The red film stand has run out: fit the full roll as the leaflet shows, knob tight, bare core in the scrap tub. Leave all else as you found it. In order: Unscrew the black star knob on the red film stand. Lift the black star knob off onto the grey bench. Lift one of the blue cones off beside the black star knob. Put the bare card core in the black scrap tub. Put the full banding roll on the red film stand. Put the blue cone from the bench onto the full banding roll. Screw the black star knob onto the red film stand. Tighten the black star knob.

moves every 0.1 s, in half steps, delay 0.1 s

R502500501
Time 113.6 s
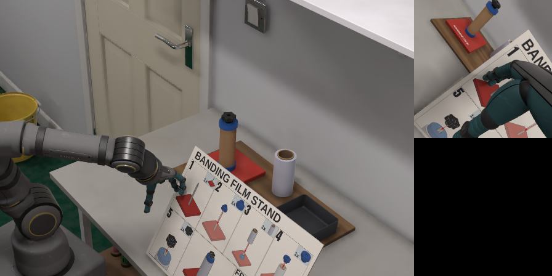C535 R480754556500600500569500572080t513490603i518589604m503590605e386702538

R502496501
R502484501e500484500
R502468501e500466500
R502448501e500450500
R502436501e500444500
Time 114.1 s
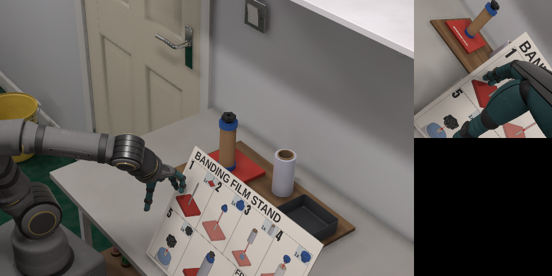C535 R480752556500600500569500572080t513490603i518589604m503590605e386701538

R502434501e500444500
R502436501e500444500
R502442501e500444500
R502444501e500444500
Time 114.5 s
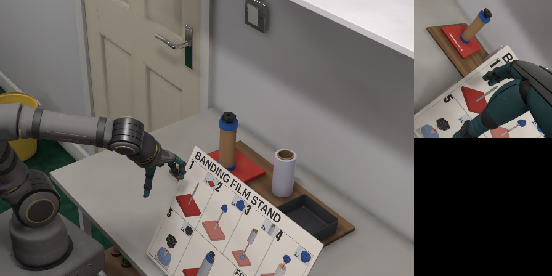C535 R480742556500600500569500572080t513490603i518589604m503590605e386691538

R502444501e500444500
R502444501e500444500
R502448501e500444500
R502458501e502444501
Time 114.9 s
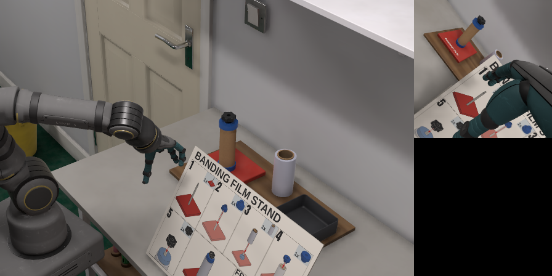C535 R480732556500600500569500572080t513490603i518589604m503590605e386682538

R502474501e503460499
hold
hold
hold
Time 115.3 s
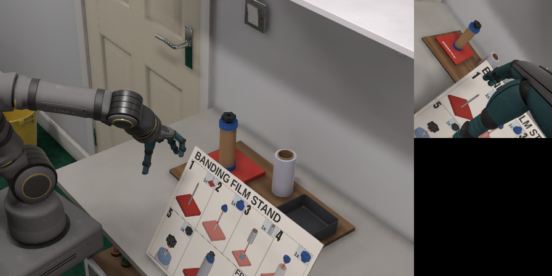C535 R480727556500600500569500572080t513490603i518589604m503590605e386675538

hold
Rm500497500
Ri498500500m500480498
Ri496500500m501457483
Ri495500500m502452463
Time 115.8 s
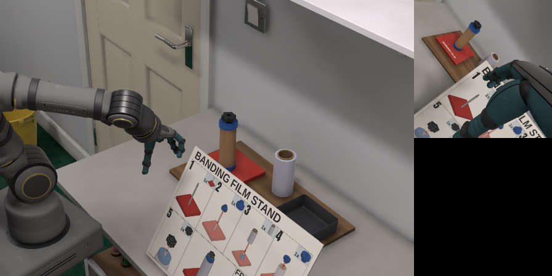C535 R480727556500600500569500572080t513490603i517589604m503578605e386675538

Rm501468462
Rm501487475
hold
Rm500499495
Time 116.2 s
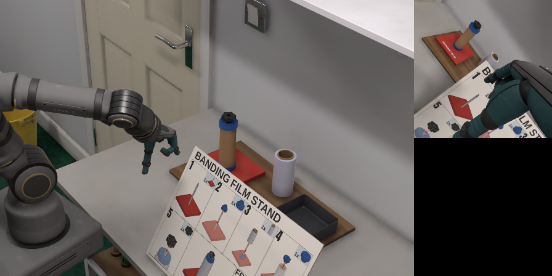C535 R480727556500600500569500572060t513490603i513587604m505537566e386675538

R503500502t500501501i500498501
R505504526500502500500t500507501i500493501
R508508556500506500500t500511501i500495501
R509514592500510500500t500511501i500495500
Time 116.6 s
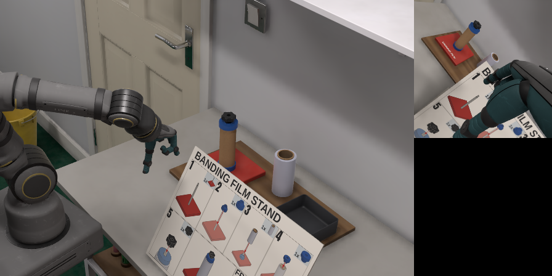C535 R480727557500600500570500572055t513492604i513583606m505536562e386675538

R511516612500512500500i500496500
R515520624500512500500t500502501i500493501
R522520629500514500500t500493498i500499500
R531522629500514500500t500499499i500499500
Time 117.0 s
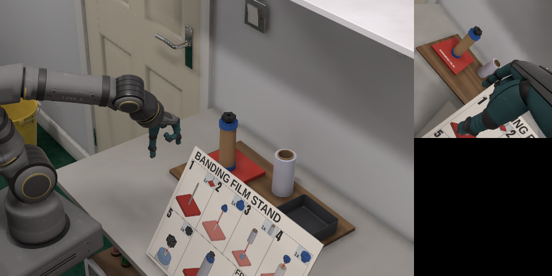C535 R482730575500600499574501567043t513501606i513577606m505536562e388674540

R542522627503514499500t500500499i500501499
R555522621503514499500t500503499
R568522615503514499500t500507501i500492501
R579520608501514498500t500522500i501478499m500500498
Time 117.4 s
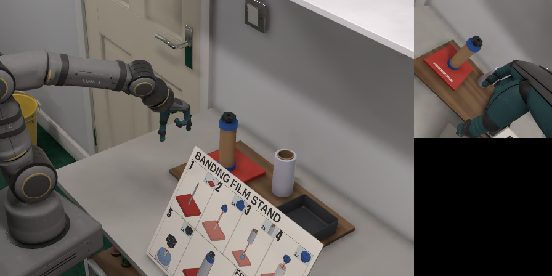C535 R488733595499600500579501561043t513500605i513577605m505536562e397670547

R589520599501514498500t499500500i500501500m501500500
R596520596501514498500t500495499i500508499
R597520595501514498500m500500501
R593520597501512498500
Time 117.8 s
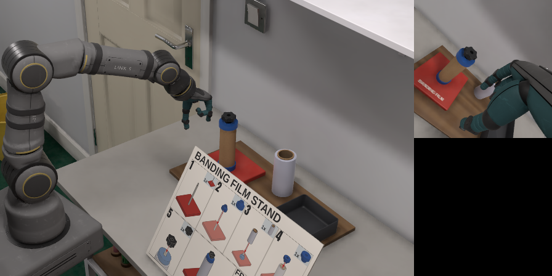C535 R502737612499600499584501554038t513505605i513574606m506536562e413670558

R588518601501510498500
R577516604501508498500
R568516603501508498500
R553512589
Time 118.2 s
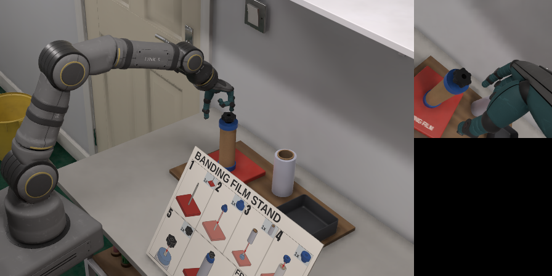C535 R515740629499600500587501549043t513501604i513577605m505536562e429675570

R540510569
R525504544
hold
hold
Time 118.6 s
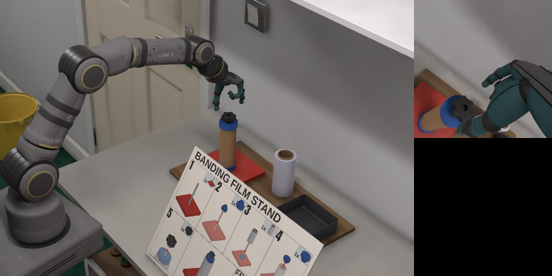C535 R521741640499600500588501548043t513501604i513577605m505536562e437683579

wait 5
R503498499
hold
hold
R501500498
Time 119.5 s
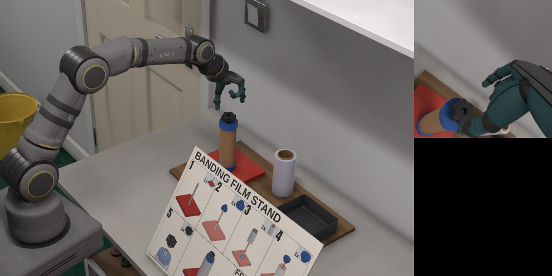C535 R522741641500600500588500548043t513501604i513577605m505536562e438683579

hold
hold
R499512494500492500500t500505500i500495500
R496528491500482500500i500494500
R496542491500478500500t500505500
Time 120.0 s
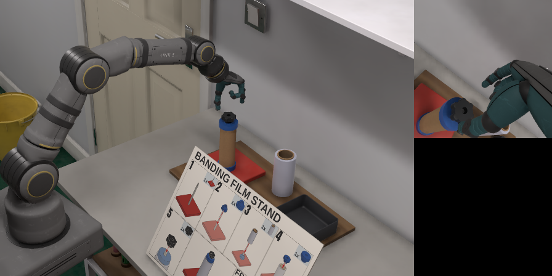C535 R522742640500600500587500549040t513503604i513575605m505536562e438683579

R498548492500482500500t500504500i500495500
R499542494500490500500t500504500i500496500
R499534497t500504500
Rt499500500i500499500
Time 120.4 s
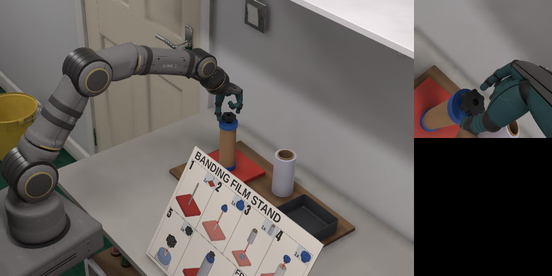C535 R521749639500600500582500557032t513508604i513569605m505536562e440683577

R500510500t500508500i500491500m500500499
R500502500t500502500i500499500m500500501
Rt500508499i500493499m500500499
Rt500498500i500504500m500500501
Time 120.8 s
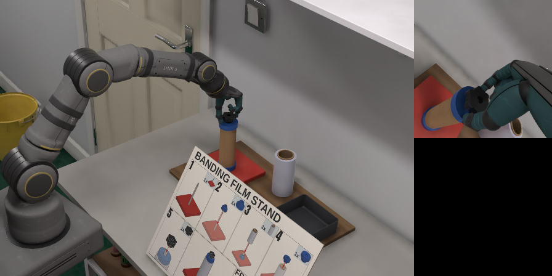C535 R521751639500600500582500558025t513513604i513564605m505536562e440684577

Rt500498500
Rt500503500i500496500
Rt500505500i500495500
hold
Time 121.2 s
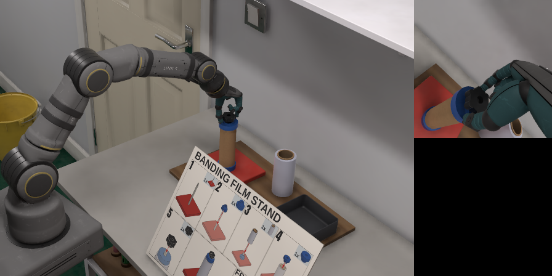C535 R521751639500600500582500558023t513514604i513564605m505536563e440684577

Rt500504500i500496500
Rt500504500i500496500
Ri500495500
Rt501506499i501493499m500500499
Rt502521494i503479493m500500498
Rt503533486i505468485m500500497
Rt504536484i505466483m500500497
R500500500500488500500t503530488i504471487m500500497
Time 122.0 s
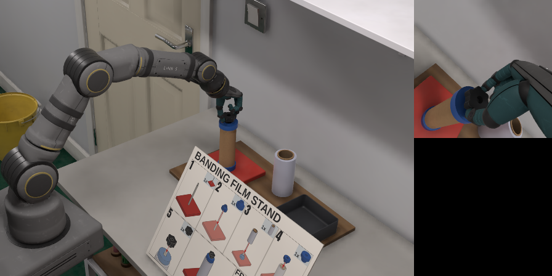C535 R521751639500600500582500557015t513520604i513558605m505536561e440684577

R500500500500466500500t502522493i503477492m500500497
R499500502500438500500t501520494i502479493
R499500502500414500500t501524492i503476491m500500497
R502500501500396500500t501528490i505472489
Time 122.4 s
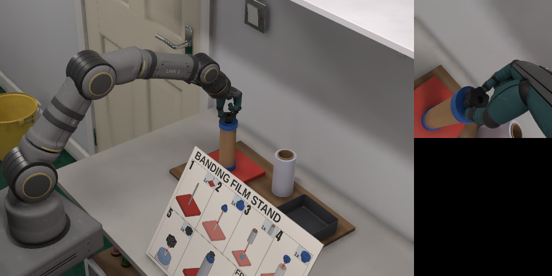C535 R521751639500600500573500569014t515520604i512558605m505536557e443684574

R502498501502388501500t498531487i506469486m500500497
R499498502502392501500t496533485i507466483
R499498502502404501500t496535484i507465482m500501498
R500500500502430501500t497535484
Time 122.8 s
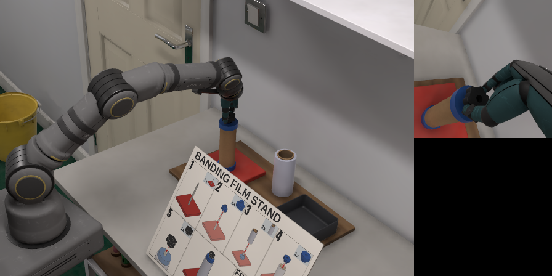C535 R521751639500600499522501597014t518521604i512558605m505536554e455694568

R500500500502460501500m500501499
hold
hold
hold
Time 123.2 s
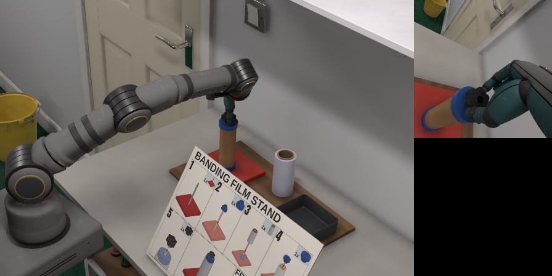C535 R521751639500600500491500600014t514521604i513558605m505538553e461703571

R500500507t501528489i505472488
R501500514500502500500t500510498i501490498
R504500524500518500500t501500500i500501500
R511500528500536500500t501500500i500502500
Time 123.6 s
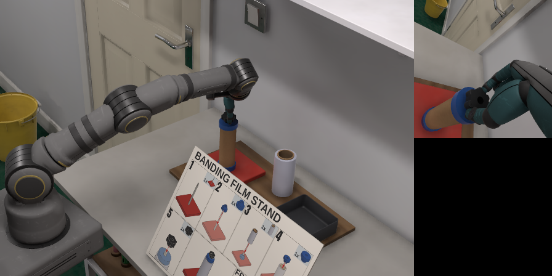C535 R521751640500600500491500600016t513519604i512557605m505538553e461703571

R517500527500552500500t500502499i500505500
R521500520501558498500t499505499i500505500
R529500513501560498500t499504499i500507500m500500502
R540500511501562498500t498503499i500511500m500499505
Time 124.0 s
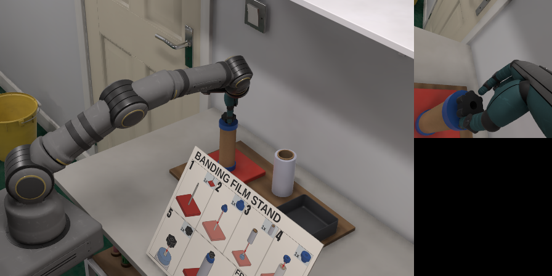C535 R523751643499600500515500599030t514506605i512560605m505538553e459699572

R543500517500560500500t499499500i500515501m500500505
R541500525500562500500t499498500m500500505
R525500532500560500500i500506500m500500505
R508500533501562498500t501501500
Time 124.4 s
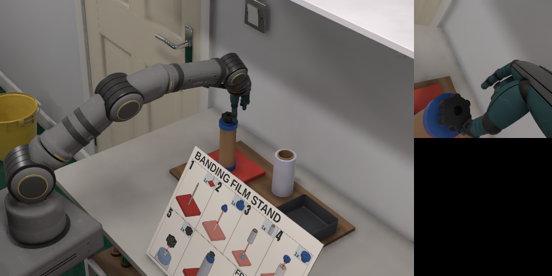C535 R529751645499600500547501588042t511501604i512575606m505537558e456698576

R489498529501560498500t503502501
R473498521501558498500t507502501m500500501
R461498506500542500500t511499501
R456500492500526500500t512494501
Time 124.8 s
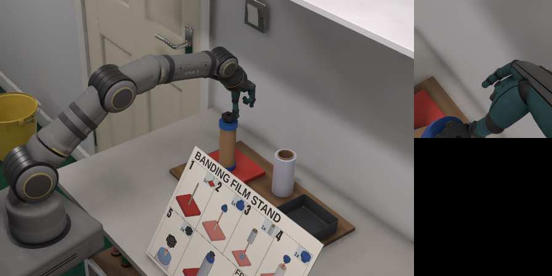C535 R530751649500600500573500568035t504508604i512576605m505537562e451695582

R465502469t510489500
R481500458t505489499
R501500453t502490499
R517498457
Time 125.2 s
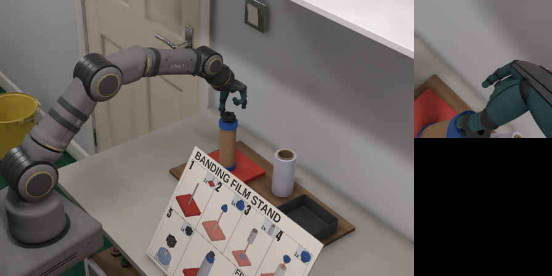C535 R524751646500600500580500560039t519505605i512576605m505537562e444689581

R534498464t496494499
R541498479
R544498497t493501500
R539500517t493504501
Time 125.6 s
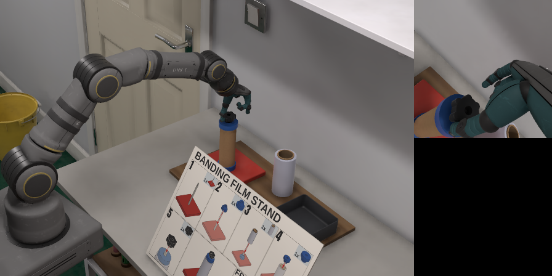C535 R528751641500600500580500560049t520495603i512576605m505537562e446688579

R526498535t494507501
R509500546t497509501
R490500548t500510501
R473500544t505510501
